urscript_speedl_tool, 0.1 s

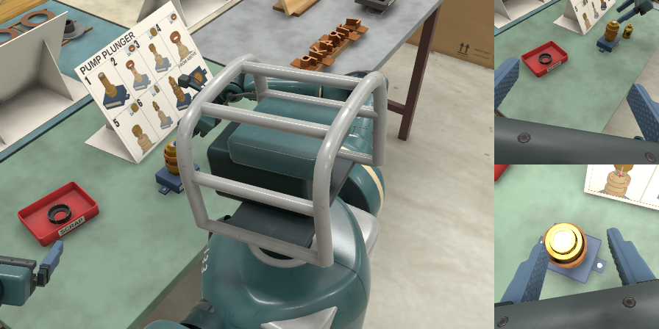R -178 877 1050, -64 76 12, 6 -11 99, 60. L -358 652 521, 0 40 91, 99 15 -7, 110. Base. Camera 1027, -1 69 73, 100 1 0

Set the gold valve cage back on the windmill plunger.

speedl(in_tool([-0.051, 0.022, -0.002, 0.25, -0.27, -0.59]), a=5) # right
rq_move(115) # right
speedl(in_tool([0.000, 0.000, 0.000, 0.00, 0.00, 0.00]), a=5) # left
rq_move(0) # left
set_base([0.000, 0.000, 0.00])
